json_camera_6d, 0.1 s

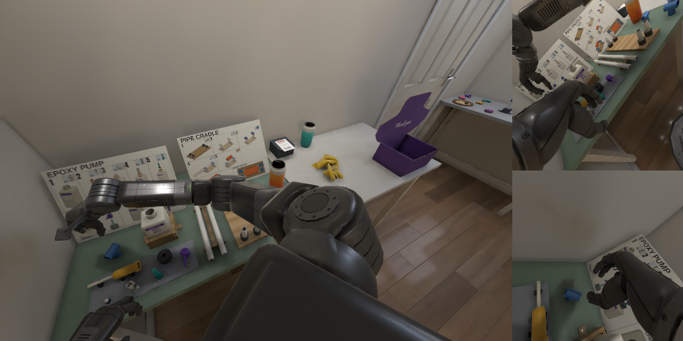R -514 189 565, -19 75 64, -96 -27 3, 39, tips 15 20 124, 24 74 125, 7 74 125, -10 40 66, -21 39 60. L -304 374 432, 0 61 79, -1 79 -61, 35, tips 15 -22 124, 24 -72 126, 6 -72 125, -10 -40 66, -21 -39 59. Base. Head -59 42. Camera 706, 0 -74 -67
{"right": {"position": [-0.514, 0.189, 0.565], "rotation": [-0.197, 0.607, -0.770, -0.962, -0.272, 0.032], "gripper": 0.039, "thumb": [0.015, 0.020, 0.124], "index": [0.024, 0.074, 0.125], "middle": [0.007, 0.074, 0.125], "ring": [-0.010, 0.040, 0.066], "little": [-0.021, 0.039, 0.060]}, "left": {"position": [-0.304, 0.374, 0.432], "rotation": [1.000, 0.011, -0.010, -0.014, 0.791, -0.611], "gripper": 0.035, "thumb": [0.015, -0.022, 0.124], "index": [0.024, -0.072, 0.126], "middle": [0.006, -0.072, 0.125], "ring": [-0.010, -0.040, 0.066], "little": [-0.021, -0.039, 0.059]}, "base": [0.000, 0.000, 0.000], "head": [-1.035, 0.739]}

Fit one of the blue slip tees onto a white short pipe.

{"right": {"position": [-0.525, 0.231, 0.601], "rotation": [-0.134, 0.648, -0.750, -0.988, -0.145, 0.051], "gripper": 0.039, "thumb": [0.015, 0.020, 0.124], "index": [0.024, 0.075, 0.125], "middle": [0.007, 0.073, 0.125], "ring": [-0.010, 0.040, 0.066], "little": [-0.021, 0.038, 0.060]}, "left": {"position": [-0.304, 0.374, 0.432], "rotation": [1.000, 0.011, -0.009, -0.015, 0.791, -0.612], "gripper": 0.035, "thumb": [0.015, -0.021, 0.124], "index": [0.024, -0.072, 0.126], "middle": [0.006, -0.072, 0.125], "ring": [-0.010, -0.040, 0.065], "little": [-0.021, -0.039, 0.059]}, "base": [0.000, 0.000, 0.000], "head": [-1.034, 0.739]}
